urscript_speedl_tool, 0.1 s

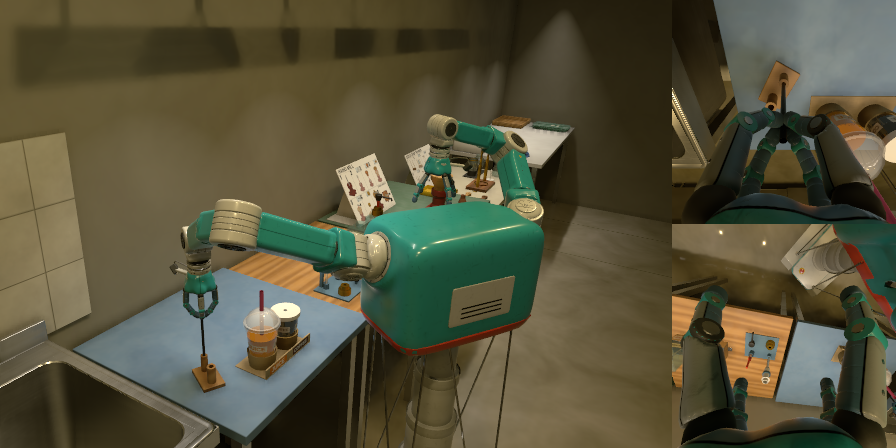R 324 505 1547, 0 100 0, -89 0 -45, 126, tips 0 -73 123, 72 0 123, 0 72 123, -72 0 123. L -321 740 1204, 0 100 0, -26 0 96, 4, tips 0 8 124, 9 0 122, 0 -9 121, -8 0 121. Base. Camera 930, 2 37 93, 100 -4 0

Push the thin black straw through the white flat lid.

speedl(in_tool([0.000, 0.000, 0.000, 0.00, 0.00, 0.00]), a=5) # right
rq_move(0) # right
set_thumb([0.000, 0.000, 0.000]) # right
set_index([0.000, 0.000, 0.000]) # right
set_middle([0.000, 0.000, 0.000]) # right
set_ring([0.000, 0.000, 0.000]) # right
speedl(in_tool([0.000, 0.000, 0.000, 0.00, 0.00, 0.00]), a=5) # left
rq_move(255) # left
set_thumb([0.000, 0.000, 0.000]) # left
set_index([0.000, 0.000, 0.000]) # left
set_middle([0.000, 0.000, 0.000]) # left
set_ring([0.000, 0.000, 0.000]) # left
set_base([0.000, 0.000, 0.00])
